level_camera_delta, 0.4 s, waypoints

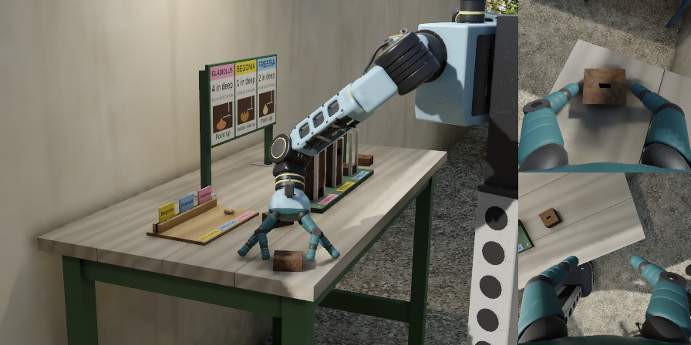R 572 259 2204, -17 97 18, 73 0 69, 69, tips 19 -43 131, 19 43 131, -19 92 115, -19 -92 115. L 58 484 1302, -3 82 -58, -100 0 6, 70, tips 18 43 131, 19 -43 131, -19 -92 115, -19 92 115. Base. Camera 498, 0 24 97, 100 0 0

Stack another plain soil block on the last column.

R500500500501499501499i500501500m500499501r500501500 L500501500500500500482t500489500i500510500m500501501r500500500 B500500500
